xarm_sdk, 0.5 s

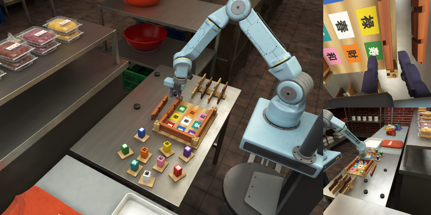R 547 97 111, -1 13 -99, 100 6 -1, 30. Camera 142 1046 938, 35 -67 -66, -88 -48 3
arm.set_servo_cartesian([546.8, 97.1, 110.9, -179.6, -7.4, 93.1])
arm.set_gripper_position(358)

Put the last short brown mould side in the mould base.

arm.set_servo_cartesian([611.6, 101.5, 91.3, -179.5, -0.1, 94.7])
